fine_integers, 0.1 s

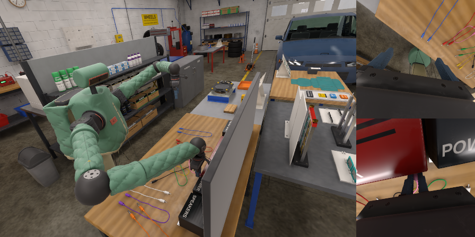R 742 -351 41, -2 0 -100, -41 -91 1, 12. L 596 235 308, 0 0 -100, 0 -100 0, 110. Base. Camera 756 -1054 814, -12 86 -49, 99 8 -10
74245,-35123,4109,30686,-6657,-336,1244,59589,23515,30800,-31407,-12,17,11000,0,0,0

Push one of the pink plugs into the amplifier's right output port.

75378,-35585,4150,30683,-6657,-47,0,59738,23489,30722,-31406,-12,20,11000,21,-2,3
